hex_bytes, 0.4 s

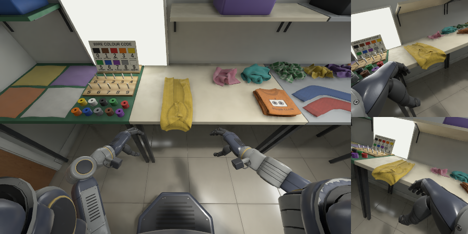R 178 537 262, -45 86 25, -5 -30 95, 78, tips 15 1 125, 21 94 126, 4 94 125, -12 94 122, -27 92 108. L -168 536 263, 46 86 24, -7 30 -95, 78, tips 15 -1 125, 21 -93 125, 4 -94 125, -13 -94 122, -28 -94 107. Base. Head 0 52. Camera 1325, 0 79 61, 100 0 0

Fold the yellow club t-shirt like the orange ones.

79CA298E65F797C72044F80383D7FB8007F28018007E58008017F08007FD7DE8177B45DB8F8A029778D74948007D08057FF8377FE8018237FE8018268007FF81980D800800800800800
